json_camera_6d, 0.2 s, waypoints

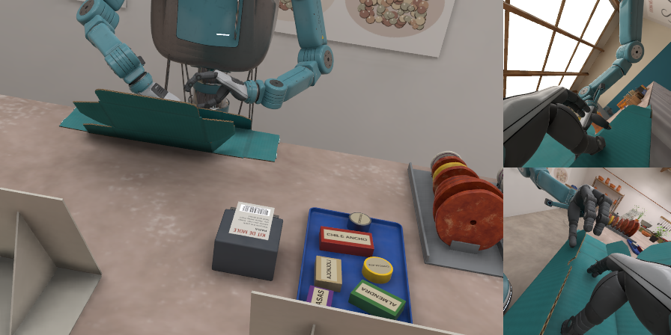R -222 -111 1612, 0 75 66, 95 21 -23, 96, tips 17 -9 122, 21 105 124, 4 107 125. L -153 -192 1621, -87 50 -1, 40 70 59, 55, tips 17 -14 124, 21 -84 125, 4 -84 125. Base. Camera 747, 12 -86 -50
{"right": {"position": [-0.222, -0.111, 1.612], "rotation": [0.313, -0.629, 0.712, 0.950, 0.210, -0.232], "gripper": 0.096, "thumb": [0.017, -0.009, 0.122], "index": [0.021, 0.105, 0.124], "middle": [0.004, 0.107, 0.125]}, "left": {"position": [-0.153, -0.192, 1.621], "rotation": [-0.301, -0.507, 0.808, 0.396, 0.704, 0.589], "gripper": 0.055, "thumb": [0.017, -0.014, 0.124], "index": [0.021, -0.084, 0.125], "middle": [0.004, -0.084, 0.125]}, "base": [0.000, 0.000, 0.000]}

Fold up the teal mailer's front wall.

{"right": {"position": [-0.225, -0.105, 1.621], "rotation": [0.316, -0.641, 0.699, 0.949, 0.222, -0.226], "gripper": 0.096, "thumb": [0.018, -0.007, 0.123], "index": [0.021, 0.105, 0.125], "middle": [0.004, 0.104, 0.127]}, "left": {"position": [-0.155, -0.183, 1.617], "rotation": [-0.276, -0.508, 0.816, 0.408, 0.707, 0.578], "gripper": 0.052, "thumb": [0.011, -0.016, 0.124], "index": [0.021, -0.083, 0.125], "middle": [0.004, -0.084, 0.126]}, "base": [0.000, 0.000, 0.000]}
